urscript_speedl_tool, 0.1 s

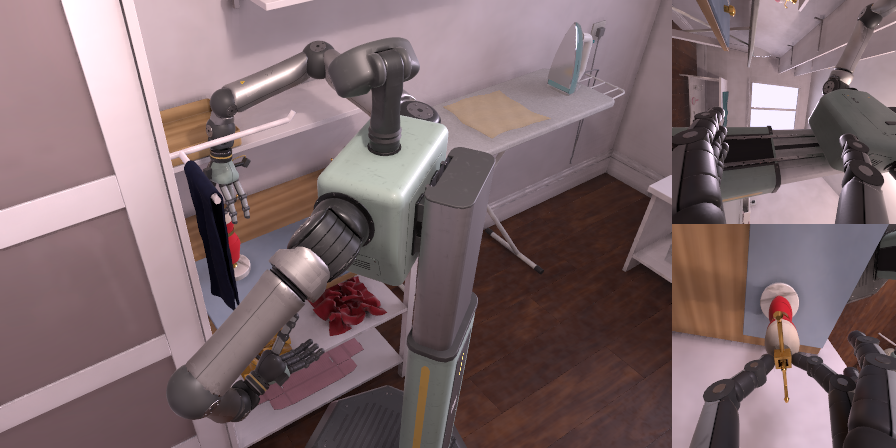R -343 1008 1311, -10 98 -17, 77 -4 -64, 17, tips 0 -19 145, 23 78 145, 0 16 147, -23 78 145. L -102 1139 953, 69 -30 66, -28 -95 -15, 126, tips 0 76 145, 23 -74 147, 0 -74 147, -23 -74 147. Base. Camera 2004, -1 63 77, 100 2 0

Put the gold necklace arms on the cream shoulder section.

speedl(in_tool([-0.002, 0.002, 0.003, 0.00, 0.00, 0.00]), a=5) # right
rq_move(215) # right
set_thumb([0.000, -0.013, 0.000]) # right
set_index([0.000, 0.000, 0.000]) # right
set_middle([0.000, 0.016, 0.001]) # right
set_ring([0.000, 0.010, -0.005]) # right
speedl(in_tool([0.000, 0.000, 0.000, 0.00, 0.00, 0.00]), a=5) # left
rq_move(0) # left
set_thumb([0.000, 0.000, 0.000]) # left
set_index([0.000, 0.000, 0.000]) # left
set_middle([0.000, 0.000, 0.000]) # left
set_ring([0.000, 0.000, 0.000]) # left
set_base([0.000, 0.000, 0.00])
